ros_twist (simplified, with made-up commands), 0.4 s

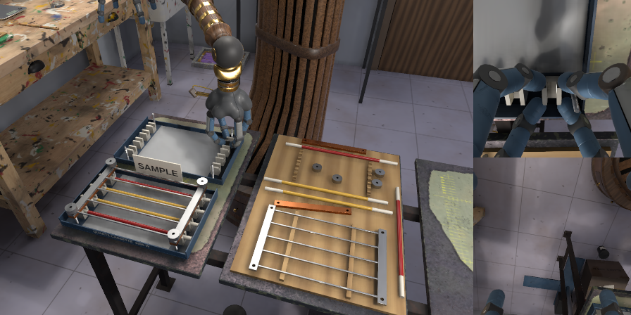R 462 -354 237, 0 0 -100, 0 100 0, 195, tips 0 -110 179, 109 0 179, 0 109 179, -109 0 179. L 501 316 36, 0 0 -100, -21 -98 0, 27, tips 0 23 177, 23 0 177, 1 -23 177, -23 0 177. Camera 1049 1027 730, -48 -59 -65, -77 63 -1

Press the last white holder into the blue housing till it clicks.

right_twist: {linear: {x: 0.000, y: 0.000, z: 0.000}, angular: {x: 0.00, y: 0.00, z: 0.00}}
right_gripper: {position: 0.195}
right_thumb: {thumb_x: 0.000, thumb_y: 0.000, thumb_z: 0.000}
right_index: {index_x: 0.000, index_y: 0.000, index_z: 0.000}
right_middle: {middle_x: 0.000, middle_y: 0.000, middle_z: 0.000}
right_ring: {ring_x: 0.000, ring_y: 0.000, ring_z: 0.000}
left_twist: {linear: {x: 0.001, y: -0.001, z: 0.020}, angular: {x: 0.00, y: 0.00, z: 0.00}}
left_gripper: {position: 0.031}
left_thumb: {thumb_x: 0.000, thumb_y: 0.028, thumb_z: 0.010}
left_index: {index_x: 0.039, index_y: 0.000, index_z: 0.017}
left_middle: {middle_x: 0.002, middle_y: -0.040, middle_z: 0.017}
left_ring: {ring_x: -0.041, ring_y: 0.000, ring_z: 0.017}
